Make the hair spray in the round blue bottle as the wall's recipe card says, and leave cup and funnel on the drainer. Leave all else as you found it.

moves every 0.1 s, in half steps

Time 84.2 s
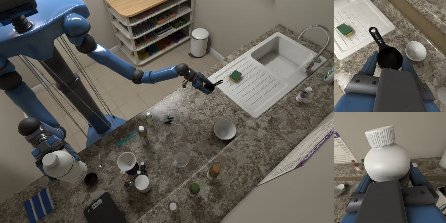C558 R403665294572518433432500427090e337727359 L559738440576564487483501402067e442731463

L425508487500518500500
L401512482500524500500
L388514480497528500500
L385512480497528500500
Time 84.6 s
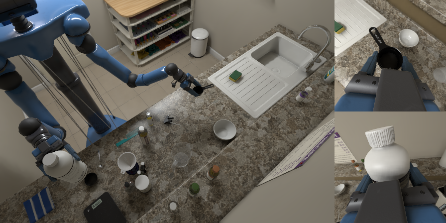C558 R403665294572518433432500427090e337727359 L539741436572564474466500406067e429743466

L385514480500528500500
L385514480500530500500
L385514480500530500500
L385514480500528500500
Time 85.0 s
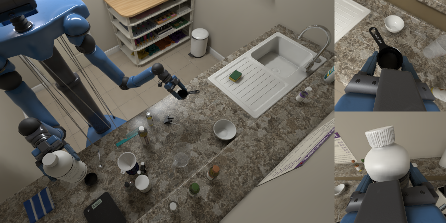C558 R403665294572518433432500427090e337727359 L514744432566564460447501415067e412754469

L384516479499528502500
L384516479499530502500
L384514479500530500500
L385514480500530500500
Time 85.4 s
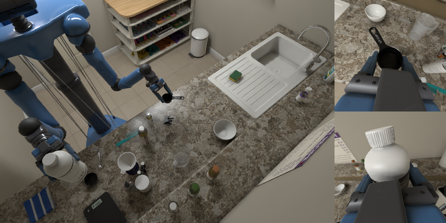C558 R403665294572518433432500427090e337727359 L489747427556564447430501428067e395760472

L383514481499530502500
L383514481499530502500
L384514479500530500500
L384516479500530500500
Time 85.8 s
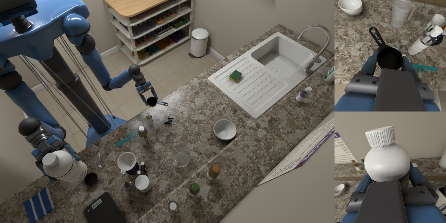C558 R403665294572518433432500427090e337727359 L463750423543564436416501445067e377763476

L386518476499530502500
L388518470499530502500
L392520461500530500500
L397522454500530500500
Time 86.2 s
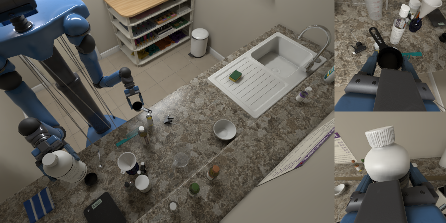C558 R402665294572518433432500427090e337727359 L439754416528564428406501465067e361762482

L403524446499530502500
L407526437499532502500
L412528430499532502500
L416530426500532500500
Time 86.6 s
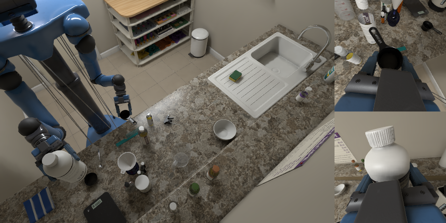C558 R402665295572518433432500427090e337727359 L419760403511564424401501487067e356760491

L415532423500532500500
L415532423499532502500
L417530424499532502500
L417530424500532500500
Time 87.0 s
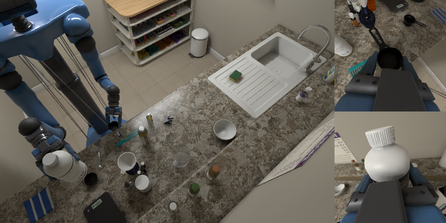C558 R403665295572518433432500427090e337727359 L400767386492564424401501511067e364761492

L417530424500532500500
L417530424499532502500
L417530424499532502500
L415530423499532502500
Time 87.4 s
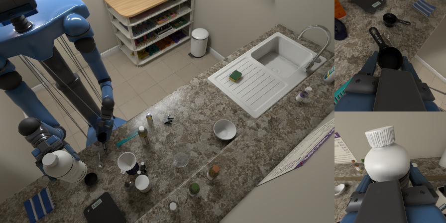C558 R403665295572518433432500427090e337727359 L382774369474564428406501534067e372762483

L417530424500532500500
L416530426498532499500
L417530427499530502500
L420530429499530502500
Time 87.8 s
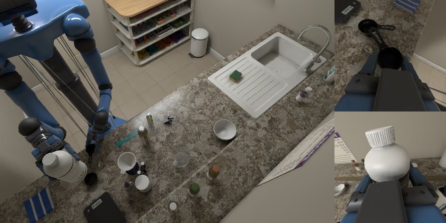C558 R403665294572518433432500427090e337727359 L364781353458564435416501555067e376762467

L435534440500526500500
L452540457500518500500
L472542477500510500500
L490538493
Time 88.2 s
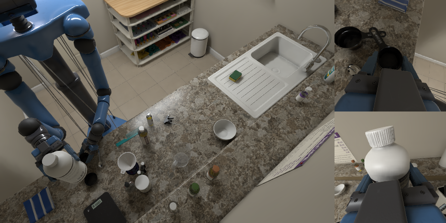C558 R402665294572518433432500427090e337727359 L353790343449564442425501567067e376760456

L500526500
L502512501
L499504502
L499502502
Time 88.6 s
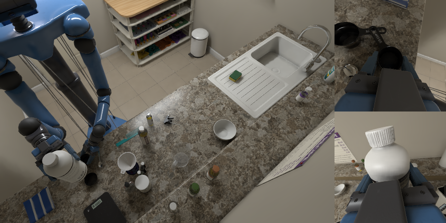C558 R403665295572518433432500427090e337727359 L353794343449564442425501567067e376760456

hold
hold
L499498502500500500521
hold
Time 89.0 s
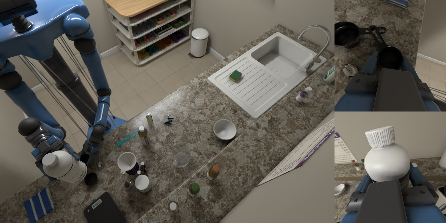C558 R402665294572518433432500427090e337727359 L353794343449564442425501567067e376760456

hold
hold
hold
hold
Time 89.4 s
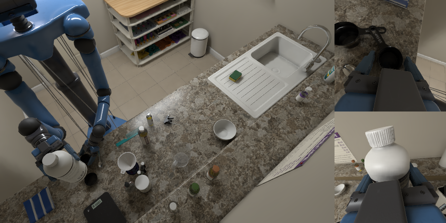C558 R403665294572518433432500427090e337727359 L353794343449564442425501567088e376760456

hold
hold
R503514500497498500500
R505538496492494501500 L502498501
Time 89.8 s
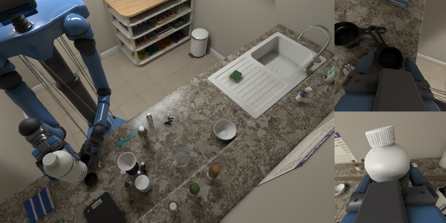C558 R403667294573518433433499426090e337728359 L353794343449564442425501567088e376760456

R509568492486490502500 L507488508
R512590491482488504500 L514476518
R513600489479488505500 L525458531
R514602491479488505500 L535442533500502497468
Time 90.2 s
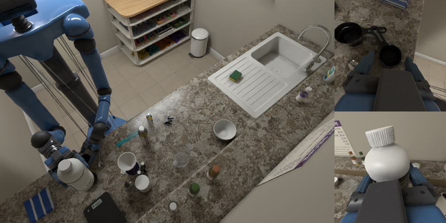C558 R406685292578511438439487422090e327741367 L357789346449564442425501567088e376761459

R515602493480486503500 L542432514497510488500
R513602492482486504500 L548428486493520475500
R511604488482488504500 L553426462492526467500
R511606488483490503500 L557424450493528462500
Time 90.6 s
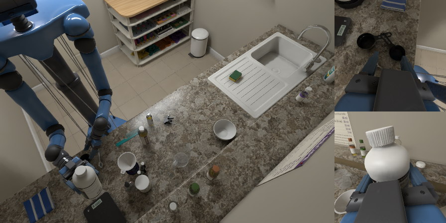C558 R409709290583505445448474419090e318749374 L367773345453569446436515575057e379759450

R512606491485490504500 L556424447494530461500
R510604493485490504500 L555422449492530460500
R509604494485490504500 L558422448491530458500
R509604494485490504500 L561426448491532458500
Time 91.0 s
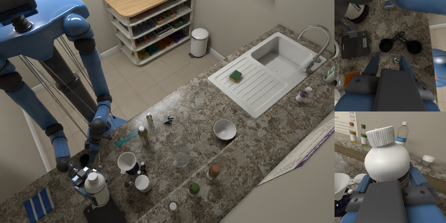C558 R412733287587501451454464419090e314752378 L380757332464579451463536586056e385749430

R511602495485490504500 L561430443492534457500
R512598494485490504500 L564434440490534456500
R508576493488492503500 L567438440490534456500
R504548495492496504500 L569440437490534453500
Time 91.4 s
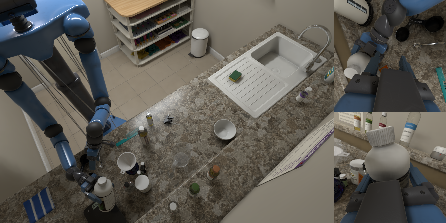C558 R414754285590498457461455420090e314751376 L394743319478586453500548588056e390734413

R502518501495498504500 L569440437488536452500
L564442440490534453500
R499494504 L549454454492526464500
R500496503498500499500 L532470469493518475500
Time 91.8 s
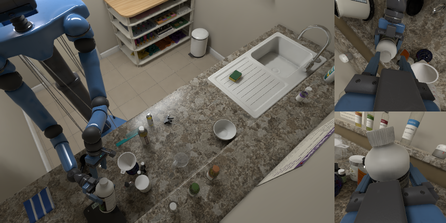C558 R414757285591498458462453420090e314751375 L408731306495587451537547580056e393720402

L516486485
L505494496498502496500
R499494502
hold
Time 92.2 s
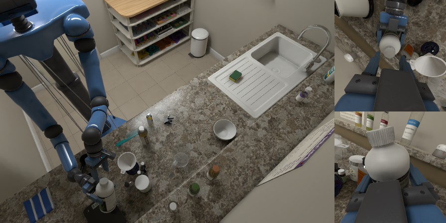C558 R414757285591498458462453420090e314751375 L411729304498587450543546578056e394718401

hold
L498504499
L499510494
L500518490500502503500
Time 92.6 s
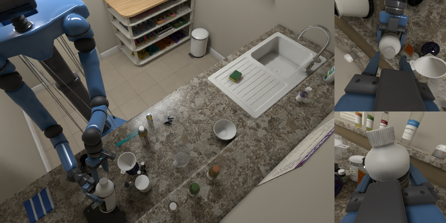C558 R414757285591498458462453420090e314751375 L410731303498586450543546578056e394718401

L501524486502502504500
L501524486502502504500
L498524486
L499522487
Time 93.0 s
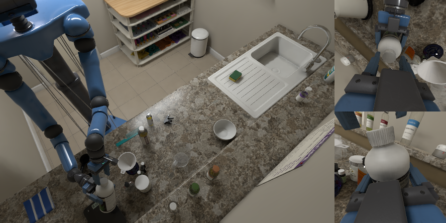C558 R414757285591498458462453420090e314751375 L411736300495587451543546578056e395716400

L498518489
L498512493
L497508498
hold
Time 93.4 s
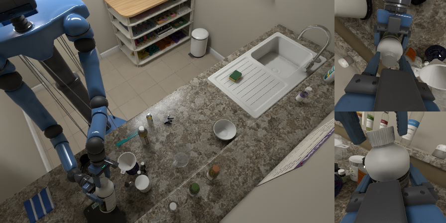C558 R414757285591498458462453420090e314751375 L410740298495587451543546578056e394715400

hold
hold
L499498502500500500494
hold
hold
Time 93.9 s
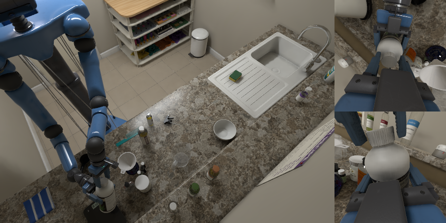C558 R414757285591498458462453420090e314751375 L410740298495587451543546578050e394715400

L500498503500500500494
L500498503500500500494
L499498502500500500494
L499498502500500500494
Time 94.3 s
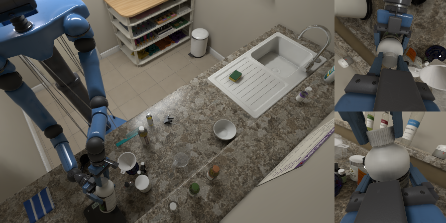C558 R414757285591498458462453420090e314751375 L410740297495587451543546578042e394715400

L500498503500500500494
hold
L500498503500500500494
hold
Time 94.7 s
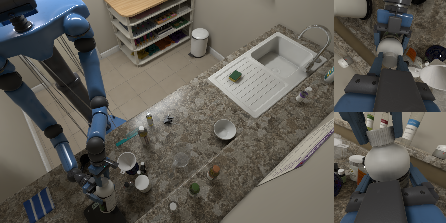C558 R414757285591498458462453421090e315751375 L410740297494587451543546578041e394715400

hold
L500498503502460521500
L500498503505422544500
R498494499500504497504 L496498502505406554500
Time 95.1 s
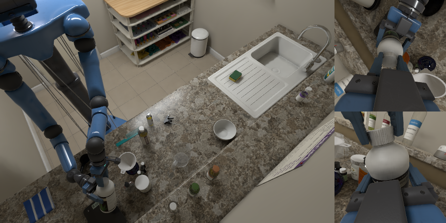C558 R414757286592499460464451420089e314751374 L411740297495587451504549587041e394715399

L496498502506402556500
L496500505506404556500
L498500506505406554500
L498500506504406552500
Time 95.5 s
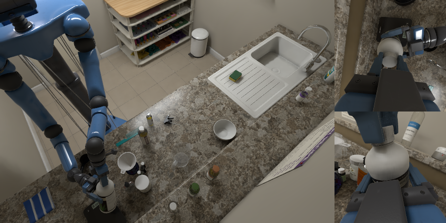C558 R414757286591497459463450422089e314751375 L411739297495587452429531563041e394714399

L498502503504406552500
L498502503504406552500
L496502505504406555500
L496502505504406555500
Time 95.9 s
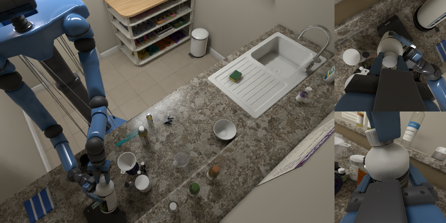C558 R414757286591497459463450422089e314751375 L411739297495587451400494498041e394714399

L496502505504408552500
L496502505504408552500
R502496497 L496502505505408554500
L495502504505408554500
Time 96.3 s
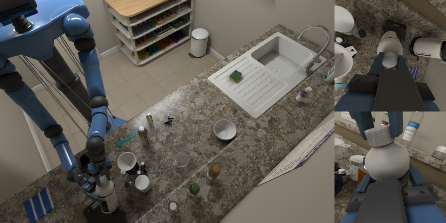C558 R414757286591497458462452421089e314751375 L411739297495587451434460436041e394715399

L494502505505406554500
L494502505505406554500
L495502504507408555500
L495500504507408555500
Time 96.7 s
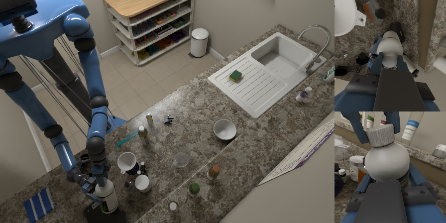C558 R414757285591497458462454420089e314751375 L411739297495587450510451414041e394715400

L495500504508408553500
L494500505508408553500
L494498505508414550500
L493498502506448532500
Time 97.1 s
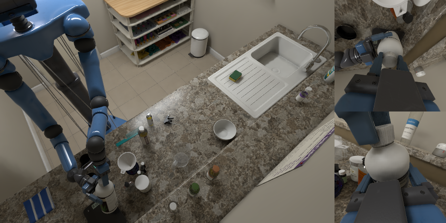C558 R414757285591498458462455419089e314751375 L411740298496586449574469441041e394716400

L493498502505482514500
hold
hold
L495498504504502501515
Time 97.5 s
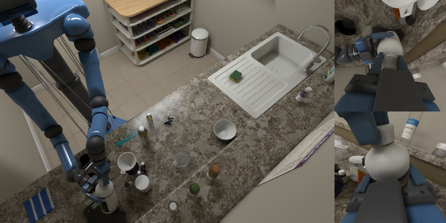C558 R414757285591498458462455420089e314751375 L411740298496586449577471444041e394716400

hold
hold
hold
hold
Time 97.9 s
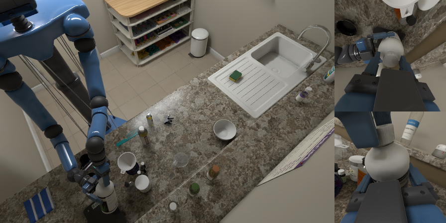C558 R414757285591498458462453421089e314751375 L411740298495587451577472443056e394716400

hold
hold
hold
L499498502498540479500
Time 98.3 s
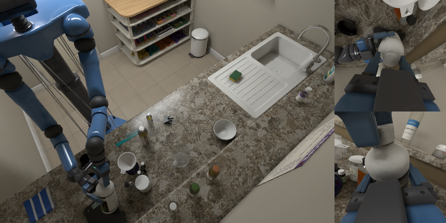C558 R414757285591498458462453420089e314751375 L411739298495587451574470440056e394715400

L499498502495578456500
L499498502493590448500
L498498503493592448500
L499498502495594449500
